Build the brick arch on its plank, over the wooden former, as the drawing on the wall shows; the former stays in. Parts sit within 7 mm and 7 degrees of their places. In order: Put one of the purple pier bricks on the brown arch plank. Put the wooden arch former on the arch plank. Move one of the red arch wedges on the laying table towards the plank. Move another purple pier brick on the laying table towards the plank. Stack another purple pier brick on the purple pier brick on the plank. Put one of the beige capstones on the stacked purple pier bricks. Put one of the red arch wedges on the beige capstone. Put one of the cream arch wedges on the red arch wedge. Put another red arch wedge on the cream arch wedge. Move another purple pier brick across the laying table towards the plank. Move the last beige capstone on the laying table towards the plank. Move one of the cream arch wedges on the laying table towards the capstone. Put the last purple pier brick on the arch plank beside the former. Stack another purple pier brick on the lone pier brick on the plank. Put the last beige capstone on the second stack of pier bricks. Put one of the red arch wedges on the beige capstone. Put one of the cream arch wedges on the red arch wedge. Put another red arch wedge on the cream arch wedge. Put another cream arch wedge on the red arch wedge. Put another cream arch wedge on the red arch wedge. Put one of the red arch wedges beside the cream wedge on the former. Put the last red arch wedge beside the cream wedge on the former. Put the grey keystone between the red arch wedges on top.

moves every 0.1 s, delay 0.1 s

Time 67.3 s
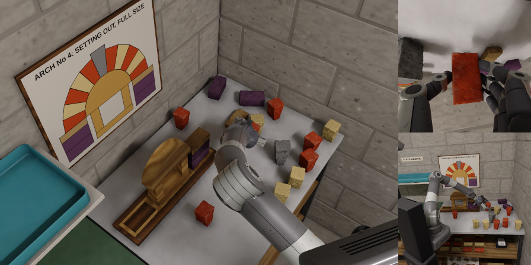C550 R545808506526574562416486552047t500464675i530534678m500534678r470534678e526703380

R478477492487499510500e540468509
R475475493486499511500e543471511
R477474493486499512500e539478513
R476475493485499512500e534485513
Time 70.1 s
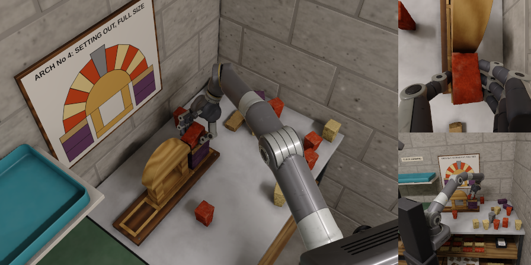C550 R493795491464591482426483565047t500464675i530534678m500534678r470534678e553714413

R499502498t500506499i500497500m500497500r500497500
Rt500499500i500501500m500501500r500501500
Rt500498500i500502500m500502500r500502500
Rt500497500i500503500m500503500r500503500
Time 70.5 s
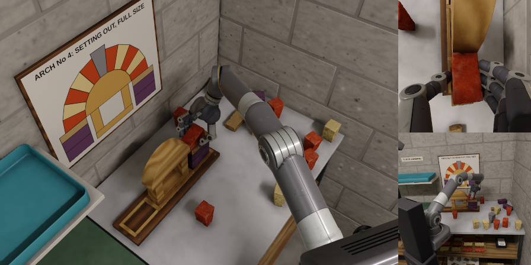C550 R492795491464591482426483565052t500461676i530536678m500536678r470537678e553713413

Rt500496500i500504500m500504500r500504500
Rt500493500i500507500m500507500r500507500
hold
hold
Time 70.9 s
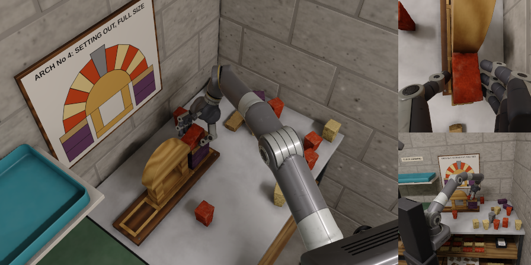C550 R493795491464591482426483565063t500456676i530542678m500542678r470542678e553713413

R501499500
R502494503
R504487506
R507478509
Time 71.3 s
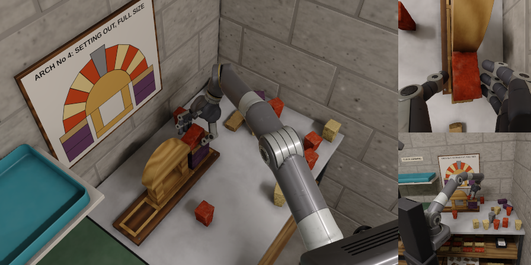C550 R494791493464591482426483565066t500455676i530543678m500543678r470543678e554714414

R510472512t500498500i500501500m500501500r500501500
R515472516501503496500
R519478518502506492500
R522489518503508489500i500501500m500501500r500501500
